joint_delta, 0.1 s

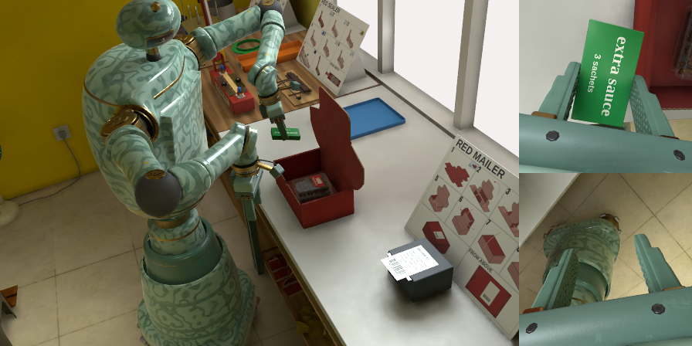R joints 111 59 -107 134 117 -96 105, 366 -227 955, 2 0 -100, -1 -100 0, 56. L joints 113 45 -117 138 100 -90 138, 372 182 931, 20 6 -98, 29 -96 0, 49. Torso joints 301. Base. Camera 707 -1273 1845, -23 78 -58, 97 20 -13

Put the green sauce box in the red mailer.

R500501500500500501499500 L487362516429482494580496 B500500500
